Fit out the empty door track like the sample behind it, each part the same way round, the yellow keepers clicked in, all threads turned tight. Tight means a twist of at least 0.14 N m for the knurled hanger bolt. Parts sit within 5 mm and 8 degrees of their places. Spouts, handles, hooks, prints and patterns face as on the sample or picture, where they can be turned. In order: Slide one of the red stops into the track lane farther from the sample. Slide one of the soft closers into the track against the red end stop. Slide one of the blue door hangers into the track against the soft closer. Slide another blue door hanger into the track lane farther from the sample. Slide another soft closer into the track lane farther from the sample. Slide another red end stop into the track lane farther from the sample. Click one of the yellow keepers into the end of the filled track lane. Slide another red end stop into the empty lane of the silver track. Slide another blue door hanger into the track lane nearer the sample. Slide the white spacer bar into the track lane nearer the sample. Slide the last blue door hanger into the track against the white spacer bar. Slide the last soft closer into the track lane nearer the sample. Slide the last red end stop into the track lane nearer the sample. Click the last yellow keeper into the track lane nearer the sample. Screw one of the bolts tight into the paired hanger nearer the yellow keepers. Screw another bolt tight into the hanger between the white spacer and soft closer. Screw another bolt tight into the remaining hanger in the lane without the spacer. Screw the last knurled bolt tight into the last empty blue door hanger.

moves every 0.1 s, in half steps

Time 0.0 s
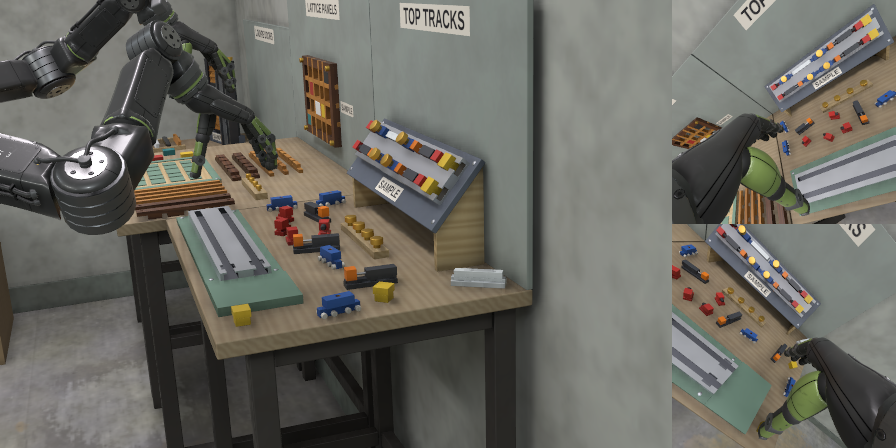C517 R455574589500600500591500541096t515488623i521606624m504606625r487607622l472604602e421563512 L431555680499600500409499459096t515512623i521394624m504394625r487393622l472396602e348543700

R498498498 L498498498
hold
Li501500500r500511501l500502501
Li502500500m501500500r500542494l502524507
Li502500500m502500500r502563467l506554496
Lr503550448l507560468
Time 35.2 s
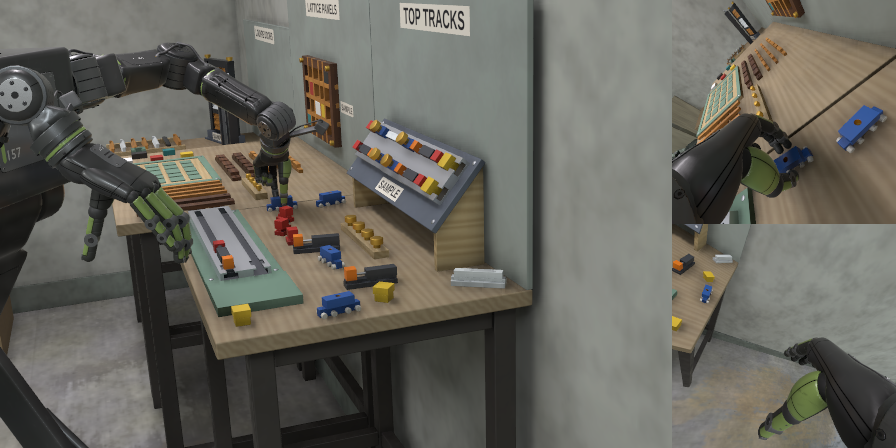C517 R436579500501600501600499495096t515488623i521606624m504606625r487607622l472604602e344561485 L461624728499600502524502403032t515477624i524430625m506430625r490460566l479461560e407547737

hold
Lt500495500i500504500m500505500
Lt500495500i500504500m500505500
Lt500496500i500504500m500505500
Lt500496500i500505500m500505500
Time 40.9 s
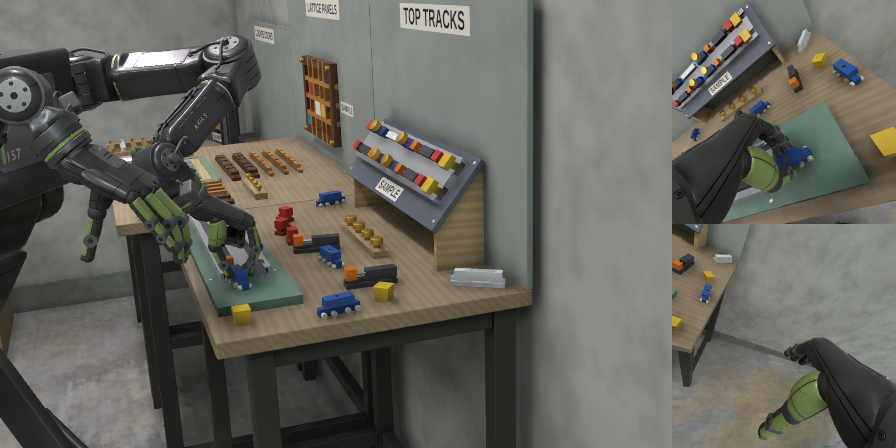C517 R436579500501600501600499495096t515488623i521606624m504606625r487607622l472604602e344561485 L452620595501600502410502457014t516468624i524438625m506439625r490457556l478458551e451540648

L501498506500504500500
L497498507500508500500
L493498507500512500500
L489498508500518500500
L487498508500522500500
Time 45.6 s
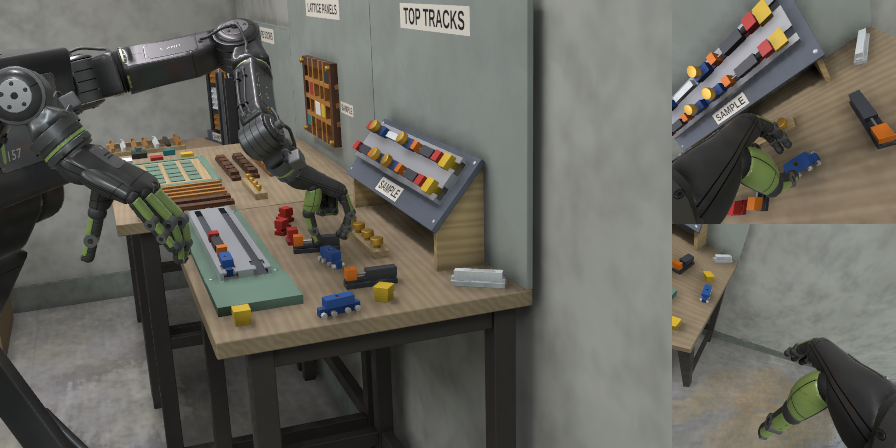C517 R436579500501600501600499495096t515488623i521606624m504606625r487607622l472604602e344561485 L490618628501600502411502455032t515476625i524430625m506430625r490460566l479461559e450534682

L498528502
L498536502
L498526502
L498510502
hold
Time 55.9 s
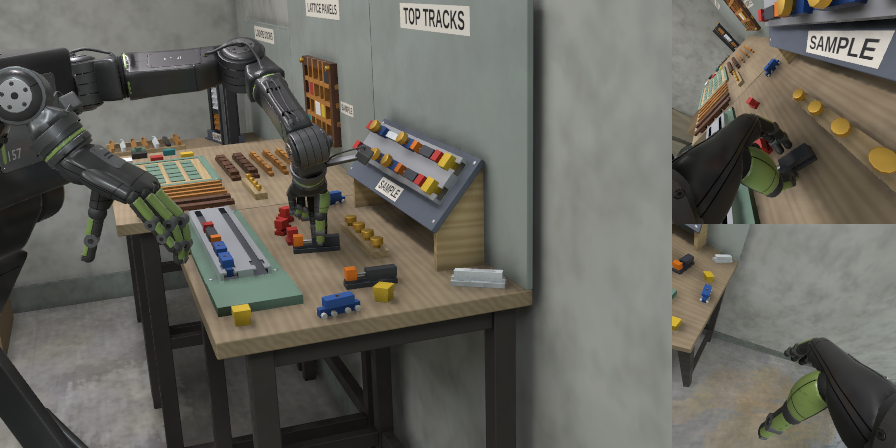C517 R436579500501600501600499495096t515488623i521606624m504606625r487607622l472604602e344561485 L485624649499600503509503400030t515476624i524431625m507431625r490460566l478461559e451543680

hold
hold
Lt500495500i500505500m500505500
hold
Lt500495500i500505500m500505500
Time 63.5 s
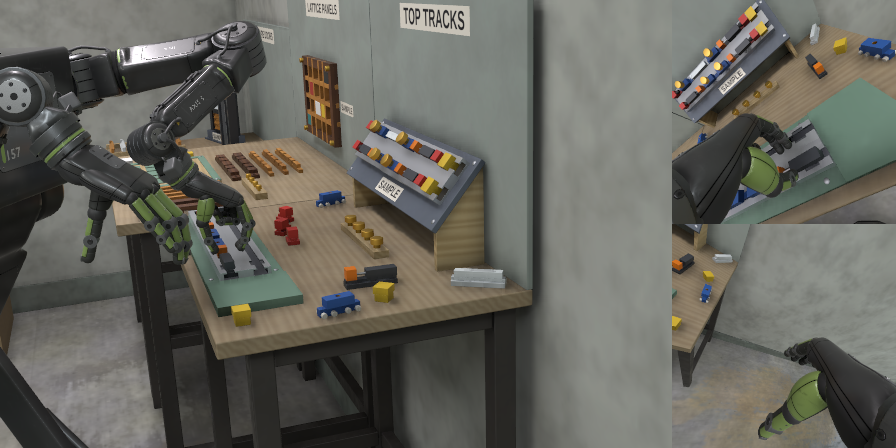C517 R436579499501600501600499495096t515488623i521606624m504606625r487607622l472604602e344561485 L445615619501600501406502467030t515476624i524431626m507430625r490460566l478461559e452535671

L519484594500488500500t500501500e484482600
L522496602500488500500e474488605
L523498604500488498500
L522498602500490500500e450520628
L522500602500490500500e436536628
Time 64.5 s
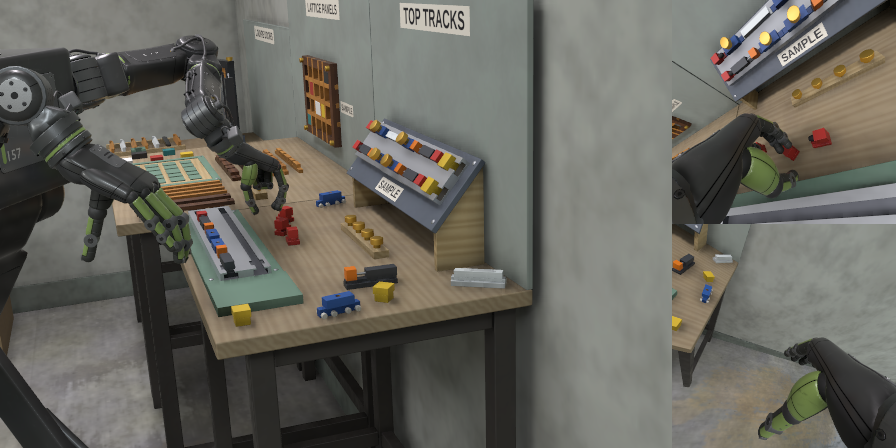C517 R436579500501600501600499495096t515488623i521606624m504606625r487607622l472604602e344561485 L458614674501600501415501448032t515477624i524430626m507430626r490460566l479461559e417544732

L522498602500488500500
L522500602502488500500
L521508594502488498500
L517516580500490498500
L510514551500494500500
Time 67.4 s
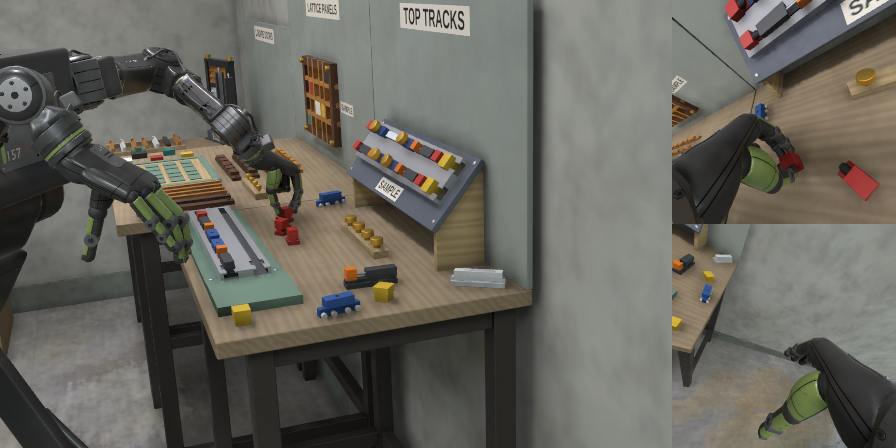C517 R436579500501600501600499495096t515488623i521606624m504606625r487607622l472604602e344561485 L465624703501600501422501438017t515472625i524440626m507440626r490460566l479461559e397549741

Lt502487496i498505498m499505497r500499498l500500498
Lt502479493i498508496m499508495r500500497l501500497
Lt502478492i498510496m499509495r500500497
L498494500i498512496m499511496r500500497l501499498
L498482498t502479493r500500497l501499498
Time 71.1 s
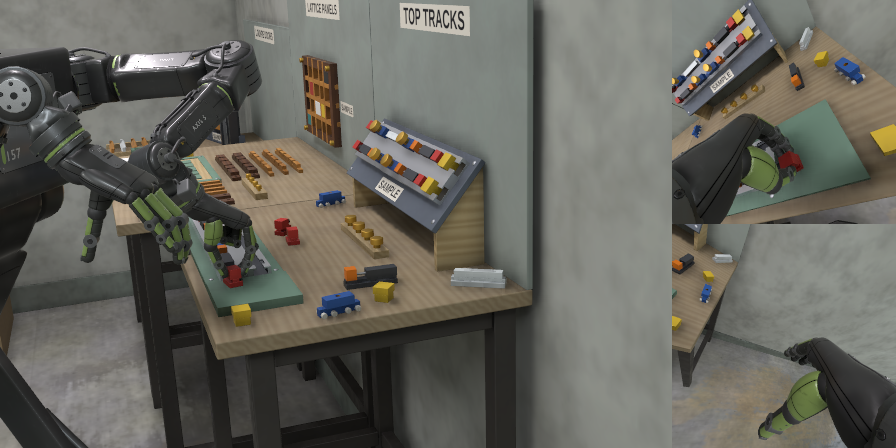C517 R436579500501600501600499495096t515488623i521606624m504606625r487607622l472604602e344561485 L450620596501600501411502455014t514470624i523440626m506440626r490457556l478458551e451542649

L498498512
L501498516
L504498512
L505498505
L503498504500502500500
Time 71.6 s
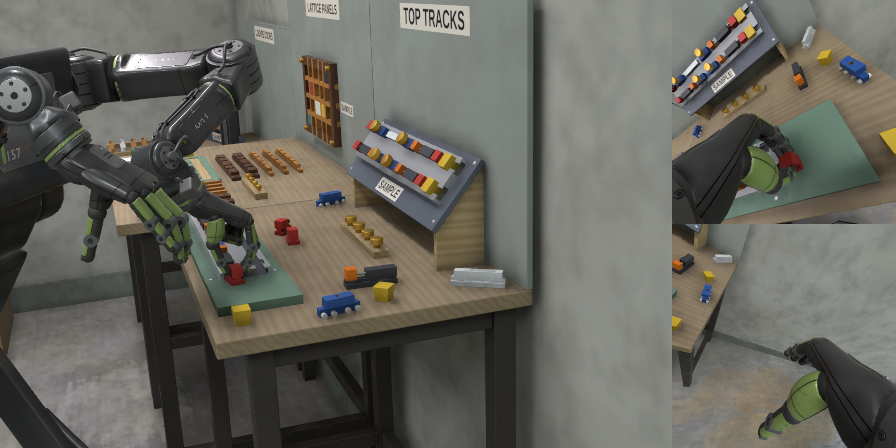C517 R436579500501600501600499495096t515488623i521606624m504606625r487607622l472604602e344561485 L451620598501600501411502455014t514470624i523440626m506440626r490457556l478458551e451542651

L499498504500506500500
L497498507500510500500
L493498509500514500500
L491498509500522498500
L490498514500520498500
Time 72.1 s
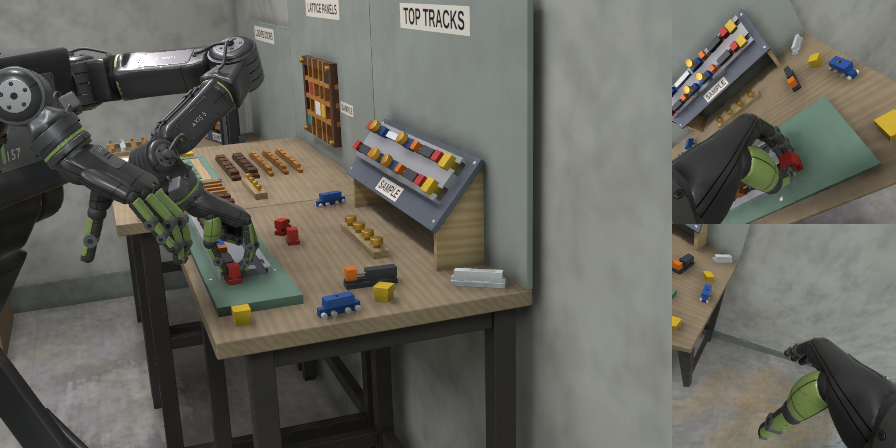C517 R436579500501600501600499495096t515488623i521606624m504606625r487607622l472604602e344561485 L449620599502600501405502468014t514470624i523440626m506440626r490457556l478458551e452541654

L488498524500512500500
L487498534
L486498541e502492526
L484500551e501494530
L482500562e500498540
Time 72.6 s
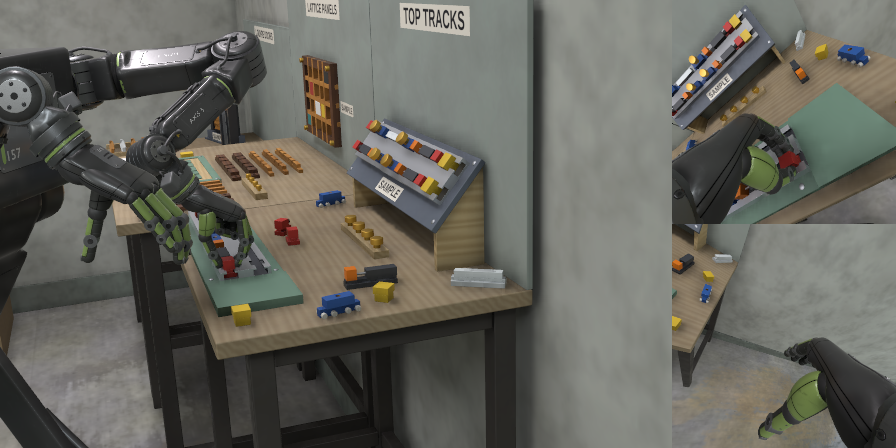C517 R436579500501600501600499495096t515488623i521606624m504606625r487607622l472604602e344561485 L446620610502600501404502472014t514470624i523440626m506440626r490457556l478458551e452539661

L481498558e500498540
L487498545e499498529
L492498526
L496498511t500479493i499511496
L499500504
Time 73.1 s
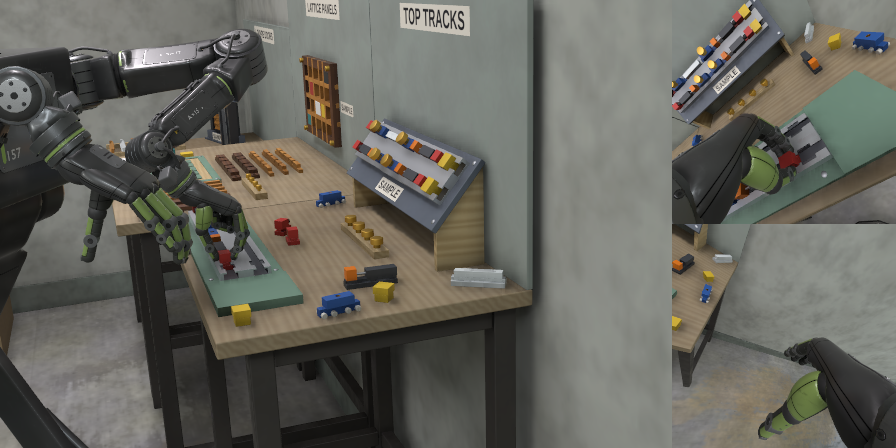C517 R436579500501600501600499495096t515488623i521606624m504606625r487607622l472604602e344561485 L443620618502600501404502471014t514470624i524440626m506440626r490457556l478458551e452539668

L499500504
Lt500489497i499505498m500505497
Lt501500500i499500500m500501500
Lt500502500i499498500m500498500
Lt500504500i500496500m500496500
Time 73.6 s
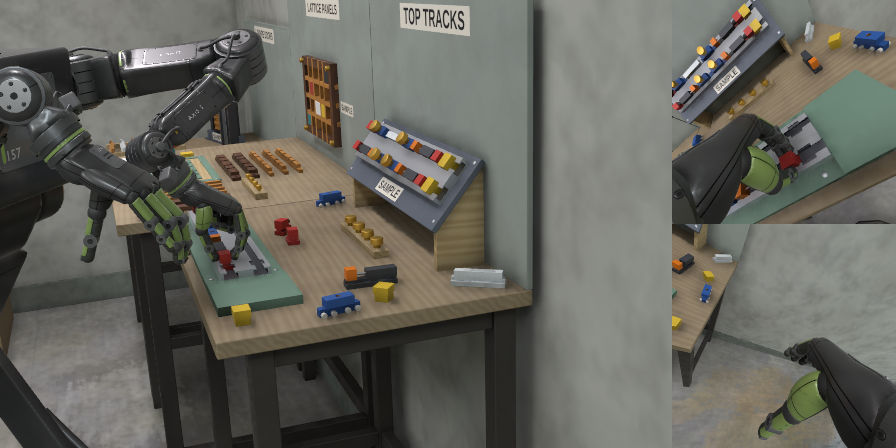C517 R436579500501600501600499495096t515488623i521606624m504606625r487607622l472604602e344561485 L443620618502600501404502471019t515472624i523438626m506438626r490457556l478458551e452539669

Lt500507500i500491500m500490500r500501502l500501501
Li500492500m500492500r500500504l500500503
Lt500501500i500495500r500501504l500501504
Li500499500m500499500r500503504
Lr500503504l501502504
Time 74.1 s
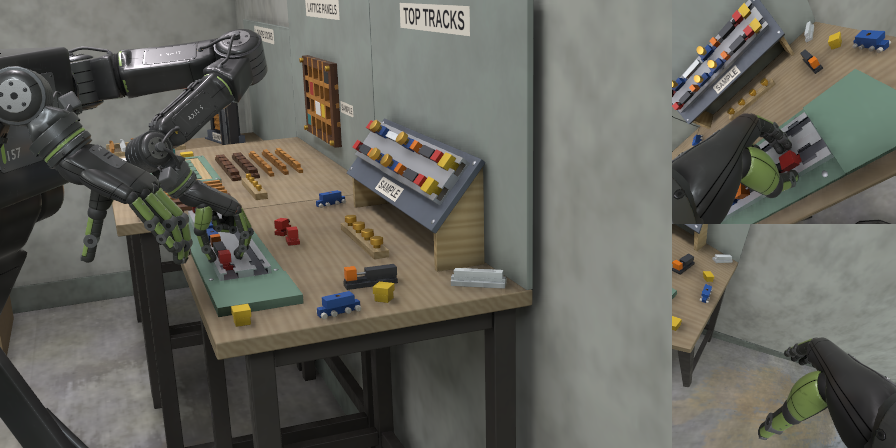C517 R436579500501600501600499495096t515488623i521606624m504606625r487607622l472604602e344561485 L443620618502600501404502471031t515476624i524430626m506430626r490459561l478460555e452539669

Lm500501500r500501505
Ll501501503
Lr500500502
Lr500500501l500500501
Ll500500501
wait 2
L499498504
hold
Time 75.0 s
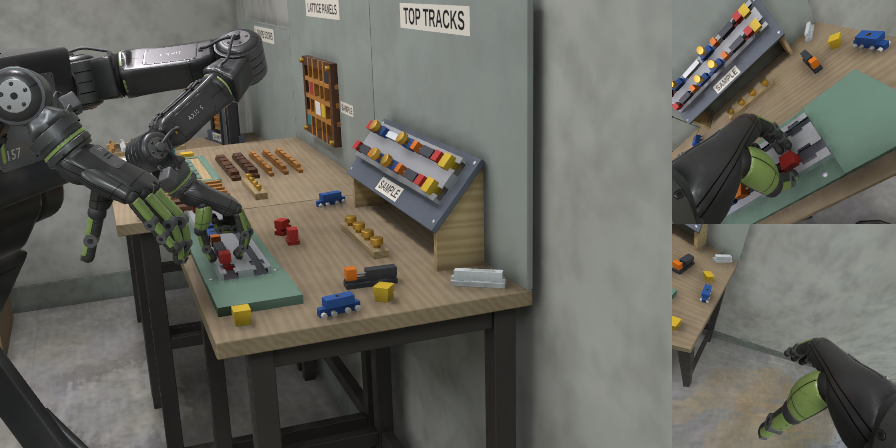C517 R436579500501600501600499495096t515488623i521606624m504606625r487607622l472604602e344561485 L443620618502600501404502471030t515476624i524431626m506431626r490460566l479461560e452539669

hold
hold
L499494496
L502488488t500504500i500496500m500495500
L508490462
L516494435
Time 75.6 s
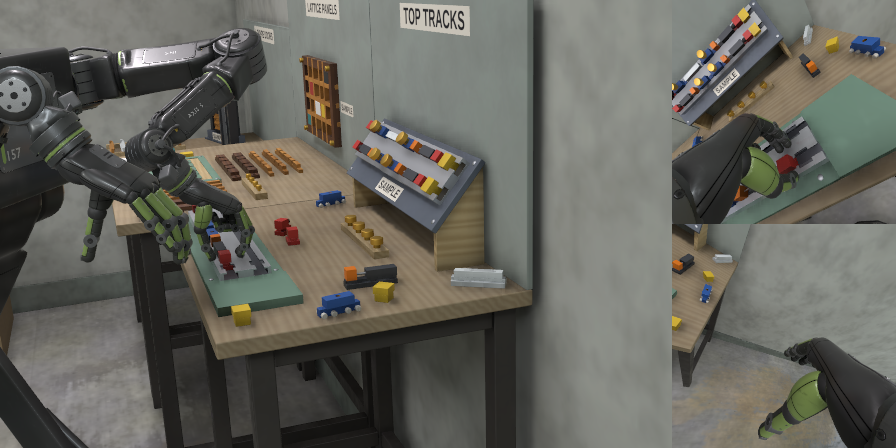C517 R436579500501600501600499495096t515488623i521606624m504606625r487607622l472604602e344561485 L444619614502600501404502471036t515479624i524428626m506427626r490460566l479461560e453538666

L519496416500502500500e497500434
L520498408e492500422
L521498405
L521498405
L521496405
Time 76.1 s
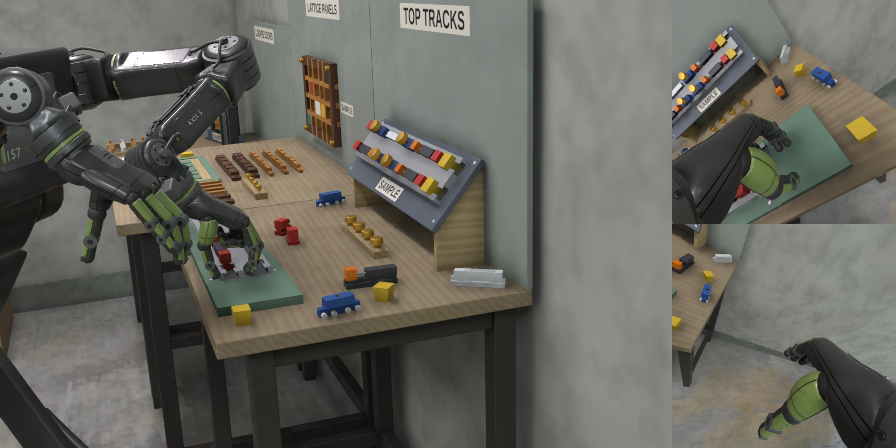C517 R436579499501600501600499495096t515488623i521606624m504606625r487607622l472604602e344561485 L451619588502600502404502472038t515480624i524427626m506426626r490460566l479461560e450540646

L519498406498502500500
L520498410
L519498418e476530441
L513496443e481534460
L507498470e488526478
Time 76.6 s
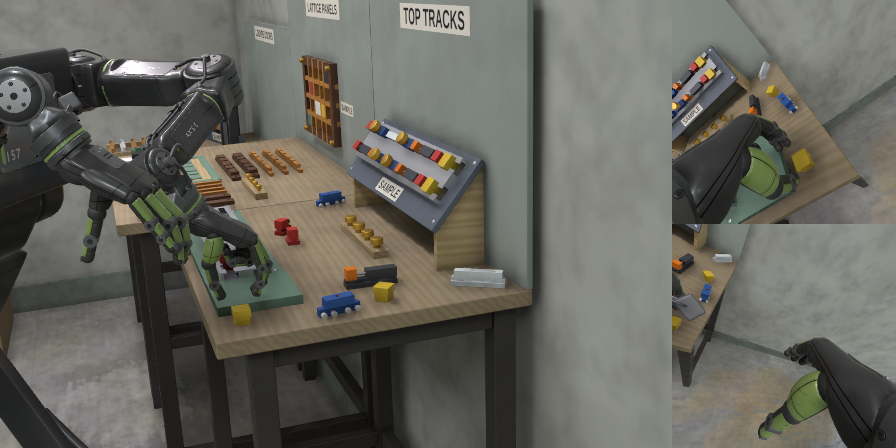C517 R436579499501600501600499495096t515488623i521606624m504606625r487607622l472604602e344562485 L456619565501600502404501473038t515480624i524427626m506426626r490460566l479461560e444547629

L502498489e494512491
hold
hold
hold
L500518502e498526498
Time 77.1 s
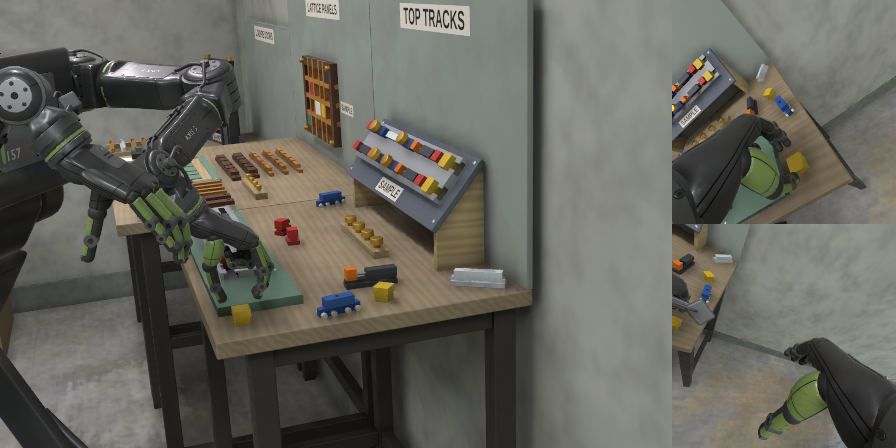C517 R436579500501600501600499495096t515488623i521606624m504606625r487607622l472604602e344561485 L456619563501600501404502473038t515480624i524427626m506426626r490460566l479461560e444548628

L500536502e496548499
L501532504e496542501
L501516504e498524502
L498506502e498514498
L496500503
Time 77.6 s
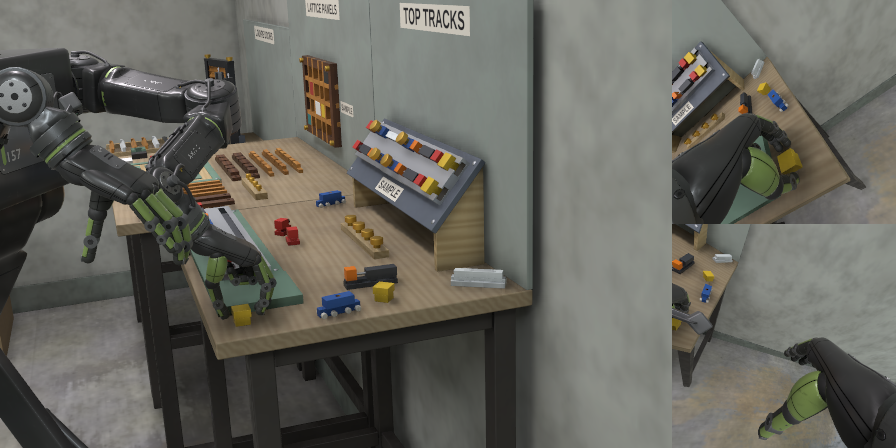C517 R436579500501600501600499495096t515488623i521606624m504606625r487607622l472604602e344562485 L457626563501600501404501473038t515480624i524427626m506426626r490460566l479461560e443557629

hold
Lt500494500i500506500m500506500
hold
Lt500494500i500506500m500506500
Lt500495500i500506500m500506500
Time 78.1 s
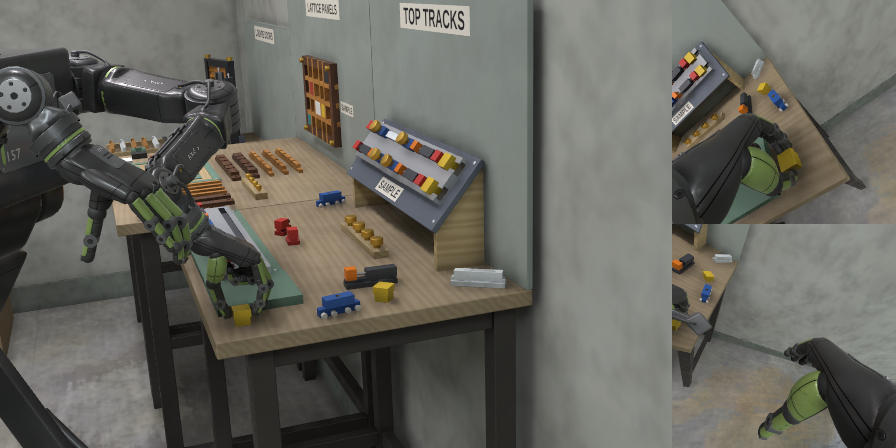C517 R436579500501600501600499495096t515488623i521606624m504606625r487607622l472604602e344561485 L456625563501600501404502473027t515474624i524432626m506432626r490460566l479461560e443557629

Lt500496500i500506500m500506500
Lt501500500i500502500m500501500
Lt501490497i499505498m500504497r500500499l500500499
Lt502479494i499509497m499508496r500500497l501500497
L498496502t503473491i498512496m499512495
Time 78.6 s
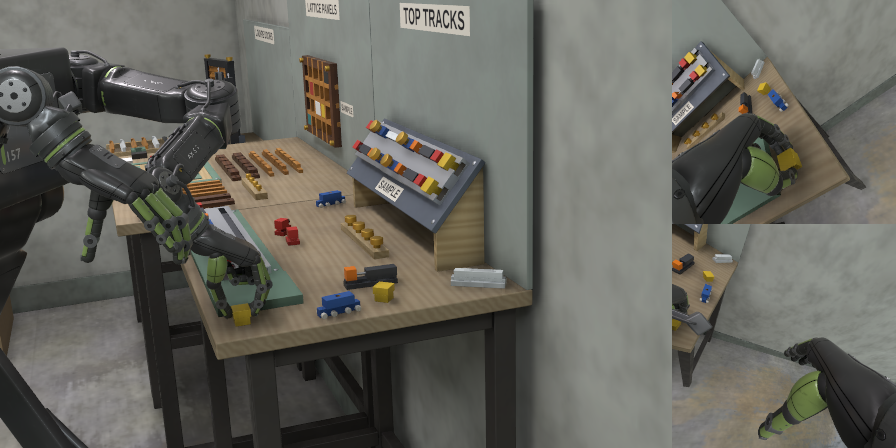C517 R436579500501600501600499495096t515488623i521606624m504606625r487607622l472604602e344561485 L456625563501600501404502473022t515473624i524435626m506435625r490460565l479461558e443557629

L499484504r500500497l501499497e500506502
L498468511i498514495m500512495r500500497l501500497e506500513
L492456536502500502500l500500498e517480530
L487450559503500506500r500500497l500500498
L482464580503500508500
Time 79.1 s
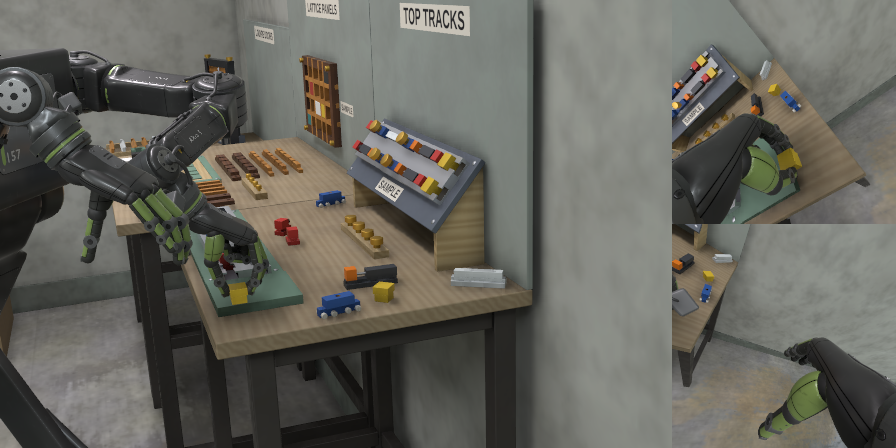C517 R436579499501600501600499495096t515488623i521606624m504606625r487607622l472604602e344562485 L455617570500600502404500473021t515472624i524436625m507435625r490460560l479461554e447554636

L480484592505498507500i498513496r500499497l500499498
L481496596505498505500e519492568
L479498595503500508500e517464566
Re500502500 L479498595503500508500m499512496r500499499l500499499e514440563
L477500595505498507500e508446560
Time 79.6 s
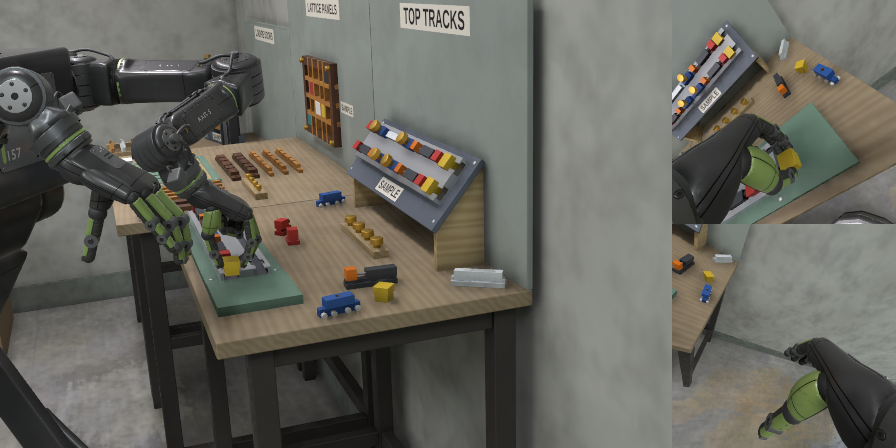C517 R436579500501600501600499495096t515488623i521606624m504606625r487607622l472604602e344561485 L450615592494600505404496473021t515472624i524436625m507435625r490459557l479460552e452546655

L481502586505498507500e503476558
L485508571505498507500r499499499l500499499e503496554
L489508546
L495504519
L499502506500500502500
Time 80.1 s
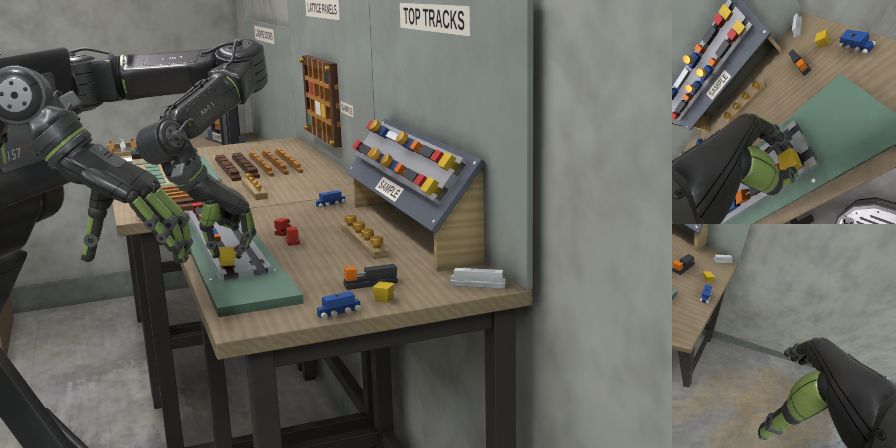C517 R436579500501600501600499495096t515488623i521606624m504606625r487607622l472604602e344561485 L446617611489599508405492471021t515472624i524436625m506435625r490458556l478458551e453543667

hold
L498498502
hold
hold
L500502502500498500500
L502506502500496500500
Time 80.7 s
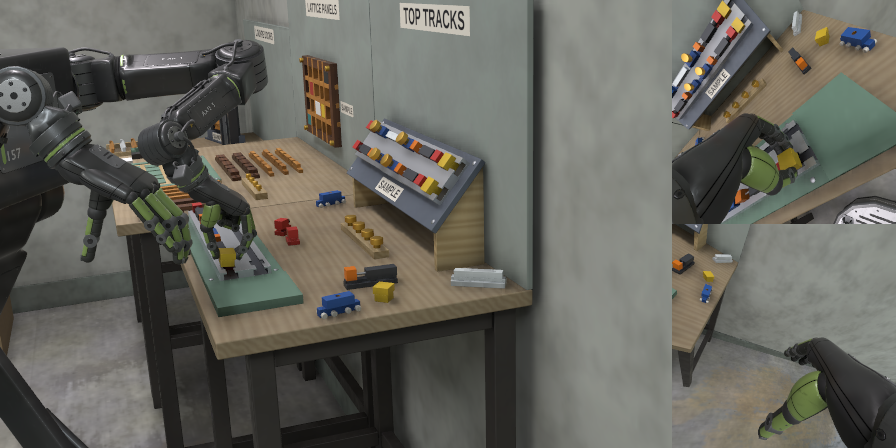C517 R436579500501600501600499495096t515488623i521606624m504606625r487607622l472604602e344561485 L446617611488599508405491470021t515472624i524436625m506435625r490458556l478458551e453543667

L504504499
L504500499500498498500
L500500502497498492500
L499502504492500487500
L495506505491500483500
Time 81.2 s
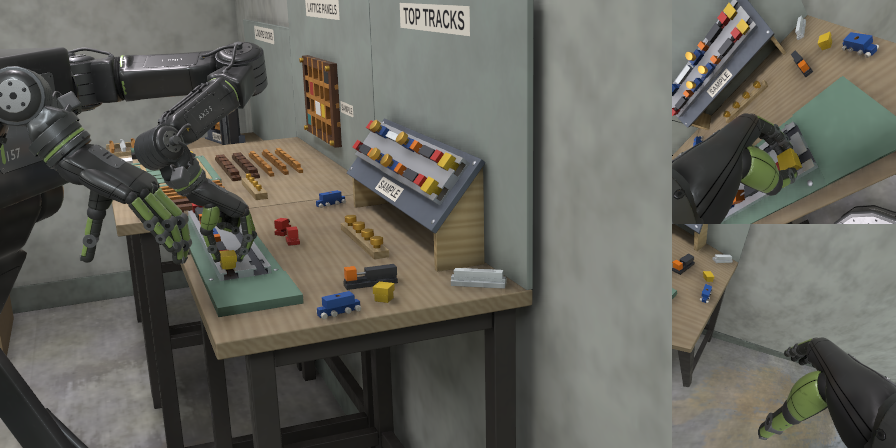C517 R436579500501600501600499495096t515488623i521606624m504606625r487607622l472604602e344561485 L446618610495600504405496469021t514472624i523436625m506436625r490458556l478458551e453544667

L493508507492500485500
L495510505494500491500
L497508505497500494500
L498504502t503474490r500499499
L498500502
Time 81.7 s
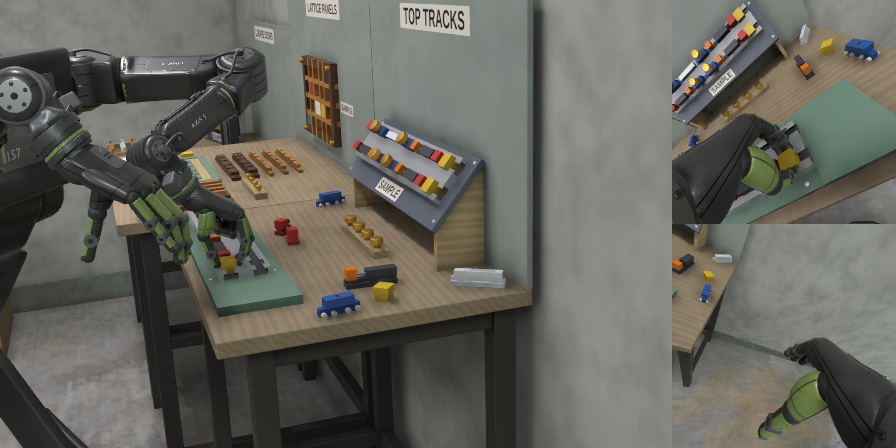C517 R436579500501600501600499495096t515488623i521606624m504606625r487607622l472604602e344561485 L445621611501600501405501469021t515472624i524436625m506436625r490457556l478458551e453547666

hold
hold
Lt501487497i499506498m500506498
Lt500500501i500501500m500501500
Lt500502500i500498500m500498500
Lt500503500i500496500m500496500
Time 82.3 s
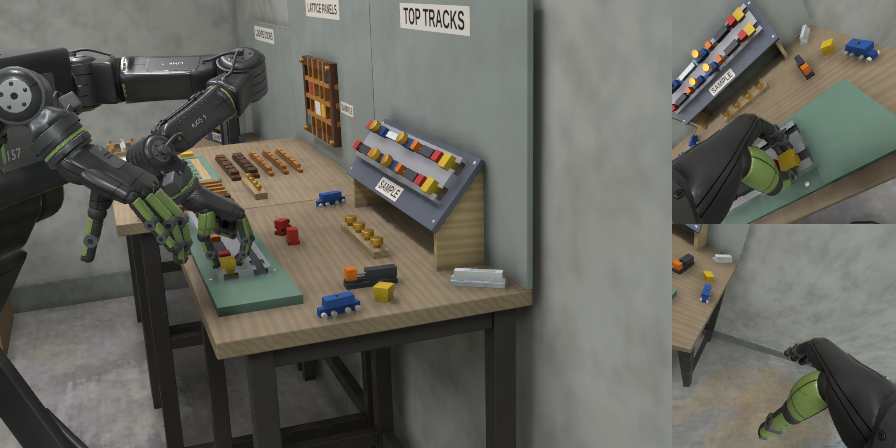C517 R436579500501600501600499495096t515488623i521606624m504606625r487607622l472604602e344561485 L445621611501600501405501469025t514475625i524435626m507435626r490457555l478458551e453547666

Lt500505499i500492500m500492500r500501502l500501501
Li500494500r500502506l501503503
Lt501502500m500497500r500501504l501503504
Lr500503504l501501505
L501490504r500501505l500500504
